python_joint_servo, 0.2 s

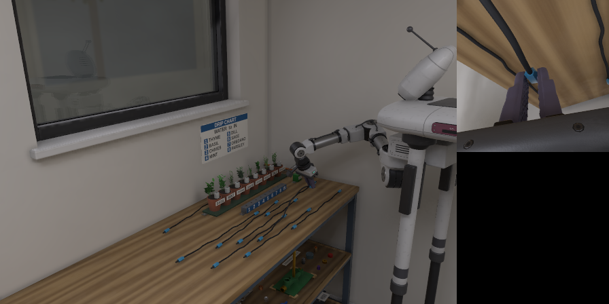R joints 48 106 -99 112 91 -100 -22, 691 -43 949, -4 -44 -90, 99 -11 1, 13. Torso joints 654. Base. Camera -434 1386 1660, 75 -60 -28, -63 -77 -3
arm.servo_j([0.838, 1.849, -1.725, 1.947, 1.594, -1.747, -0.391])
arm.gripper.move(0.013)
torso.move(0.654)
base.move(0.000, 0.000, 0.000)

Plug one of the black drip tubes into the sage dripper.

arm.servo_j([0.914, 1.813, -1.612, 1.915, 1.696, -1.705, -0.301])
arm.gripper.move(0.000)
